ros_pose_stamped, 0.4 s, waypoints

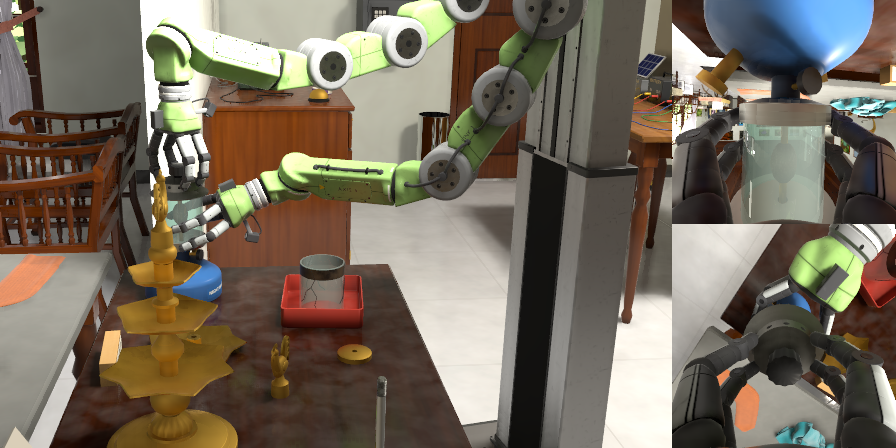R 681 -83 238, 0 0 -100, -53 85 0, 55, tips 19 -35 146, 18 36 146, -18 38 146, -18 -37 146. L 685 -82 135, 93 -2 -37, 2 100 0, 87, tips 19 52 147, 18 -51 147, -18 -43 147, -18 44 147. Base. Camera 813 1455 633, -26 -92 -30, -96 27 1
right_pose: {position: {x: 0.6809, y: -0.0830, z: 0.2378}, orientation: {x: 0.276, y: -0.961, z: 0.000, w: 0.001}}
right_gripper: {position: 0.0552}
right_thumb: {thumb_x: 0.0192, thumb_y: -0.0352, thumb_z: 0.1462}
right_index: {index_x: 0.0184, index_y: 0.0360, index_z: 0.1460}
right_middle: {middle_x: -0.0184, middle_y: 0.0380, middle_z: 0.1461}
right_ring: {ring_x: -0.0184, ring_y: -0.0369, ring_z: 0.1464}
left_pose: {position: {x: 0.6849, y: -0.0824, z: 0.1351}, orientation: {x: 0.009, y: 0.829, z: -0.009, w: 0.559}}
left_gripper: {position: 0.0865}
left_thumb: {thumb_x: 0.0185, thumb_y: 0.0520, thumb_z: 0.1469}
left_index: {index_x: 0.0184, index_y: -0.0505, index_z: 0.1472}
left_middle: {middle_x: -0.0184, middle_y: -0.0434, middle_z: 0.1466}
left_ring: {ring_x: -0.0184, ring_y: 0.0437, ring_z: 0.1466}
base: {forward: 0.0000, left: 0.0000, turn_left: 0.000}

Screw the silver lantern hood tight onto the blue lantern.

right_pose: {position: {x: 0.6827, y: -0.0815, z: 0.2380}, orientation: {x: -0.191, y: -0.982, z: 0.000, w: 0.002}}
right_gripper: {position: 0.0404}
right_thumb: {thumb_x: 0.0184, thumb_y: -0.0091, thumb_z: 0.1387}
right_index: {index_x: 0.0184, index_y: -0.0028, index_z: 0.1325}
right_middle: {middle_x: -0.0184, middle_y: -0.0028, middle_z: 0.1326}
right_ring: {ring_x: -0.0184, ring_y: 0.0028, ring_z: 0.1329}
left_pose: {position: {x: 0.6832, y: -0.0819, z: 0.1348}, orientation: {x: 0.008, y: 0.828, z: -0.008, w: 0.560}}
left_gripper: {position: 0.0713}
left_thumb: {thumb_x: 0.0184, thumb_y: 0.0349, thumb_z: 0.1469}
left_index: {index_x: 0.0194, index_y: -0.0227, index_z: 0.1451}
left_middle: {middle_x: -0.0174, middle_y: -0.0205, middle_z: 0.1428}
left_ring: {ring_x: -0.0174, ring_y: 0.0186, ring_z: 0.1426}
base: {forward: 0.0006, left: -0.0003, turn_left: 0.000}
